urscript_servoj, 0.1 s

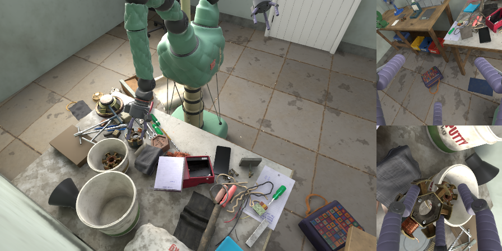R joints 79 15 16 121 11 -36 82, 121 -712 181, 6 -69 -72, 7 -71 70, 63. L joints -3 -27 44 124 97 30 42, 421 25 437, 57 -71 -41, -76 -64 7, 102. Torso joints 299. Camera 691 -1106 1023, -36 52 -77, 85 52 -4
servoj([1.3725, 0.2656, 0.2725, 2.1033, 0.1940, -0.6271, 1.4300]) # right
rq_move(97) # right
servoj([-0.0480, -0.4797, 0.7747, 2.1642, 1.6960, 0.5321, 0.7289]) # left
rq_move(0) # left
set_torso([0.299])

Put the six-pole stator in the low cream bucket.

servoj([1.4742, 0.3462, 0.2343, 1.9539, 0.1288, -0.5528, 1.4727]) # right
rq_move(196) # right
